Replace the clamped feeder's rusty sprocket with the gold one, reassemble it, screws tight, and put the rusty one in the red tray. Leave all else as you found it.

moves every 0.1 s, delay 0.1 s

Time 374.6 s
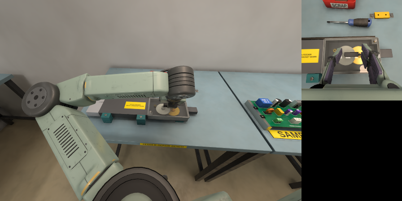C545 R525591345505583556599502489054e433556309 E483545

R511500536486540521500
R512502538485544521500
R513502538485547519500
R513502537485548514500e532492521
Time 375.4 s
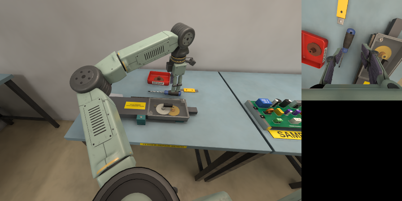C545 R535590376503600507508507401054e459553327 E483545

R502515510497513502500
R500508504500505501500
hold
hold
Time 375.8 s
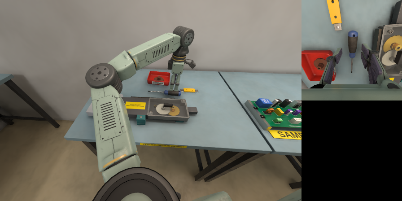C545 R537595381500600499484499401054e465554330 E483545

hold
R500500500500500500493
hold
hold
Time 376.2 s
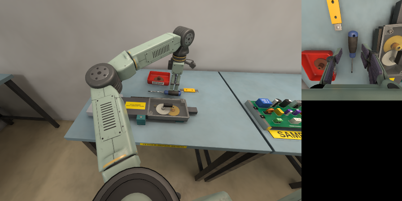C545 R537595381500600500484500401054e465554330 E483545

hold
hold
hold
R501509498
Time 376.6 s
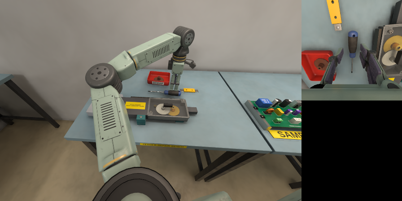C545 R537595381500600500484500401047e465554330 E483545

R502518497500501500500
R502522498
R502523498
R501521499
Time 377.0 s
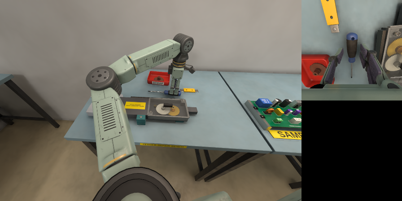C545 R538603380500600500483500401047e464557331 E483545

R501517500
R500510500
hold
hold
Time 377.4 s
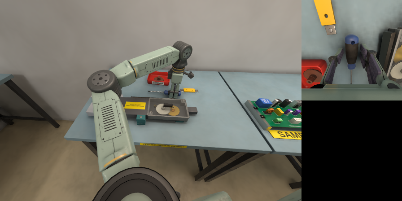C545 R538609380500600500483500401047e463561331 E483545

hold
R500500500500501500460
R500500500500501500460
R500500500500500500460
R500500500500499500460
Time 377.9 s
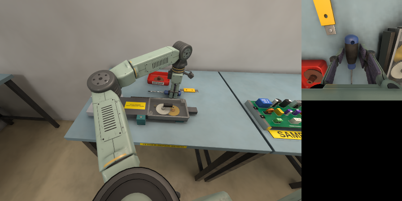C545 R538609380500600500482500402039e463561331 E483545

R500500500500500500465
hold
hold
hold
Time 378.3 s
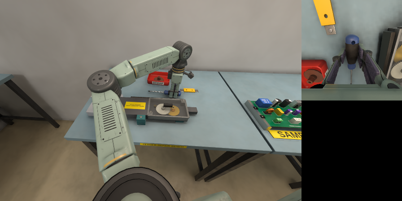C545 R538609380500600500482500402032e463561331 E483545

hold
hold
R500487500
R500473500500499500500
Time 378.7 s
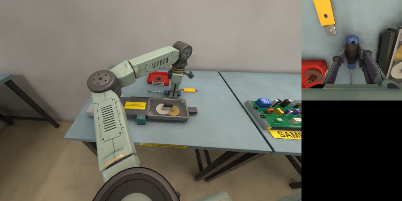C545 R538608380500600500482500402032e463561331 E483545

R500462501502496499500
R501459502504492498500
R501463504509482495500
R502472505513474493500
